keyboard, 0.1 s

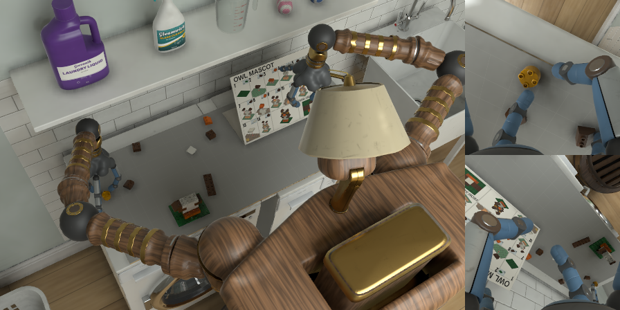R 317 1291 1105, 0 100 0, -87 0 -50, 44, tips 0 -32 179, 146 0 158, 0 32 179, -146 0 158. L -409 1631 928, 3 97 -24, -99 0 -15, 44, tips 0 32 178, 146 0 158, 0 -32 179, -146 0 158. Base. Camera 1674, 4 83 56, 100 -5 0

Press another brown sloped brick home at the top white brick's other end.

R> x1 L> d8 s1 x1
